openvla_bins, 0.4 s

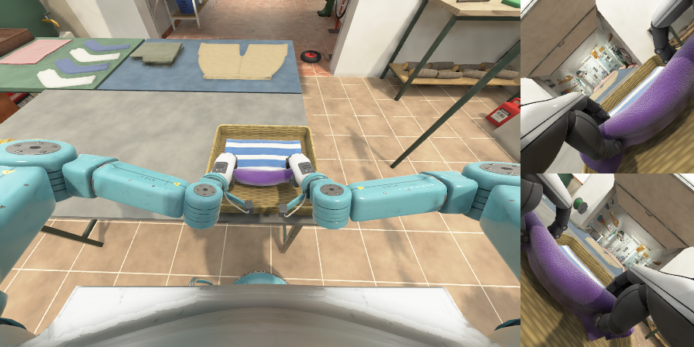R 97 1 540, -5 21 98, -12 -97 20, 25, tips 15 26 124, 22 65 125, 5 65 125. L -86 -1 542, 2 21 98, -3 98 -21, 27, tips 15 -25 125, 21 -67 126, 5 -66 125. Base. Head 0 56. Camera 1330, 0 -56 -83

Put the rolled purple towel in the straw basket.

128 135 133 128 128 128 63 128 128 128 128 128 128 128 128 128 128 135 133 128 128 128 65 128 128 128 128 128 128 128 128 128 128 128 128 128 128
